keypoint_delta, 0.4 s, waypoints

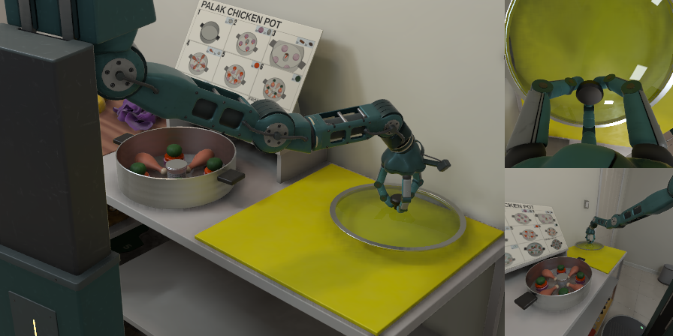R 343 909 1598, 0 100 0, -83 0 -56, 17, tips 0 -18 149, 14 8 149, -14 8 149. Base. Camera 978, 0 46 89, 100 -1 0

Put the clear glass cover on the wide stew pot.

R443457500483501493513500504t500519489i477485483m523486484
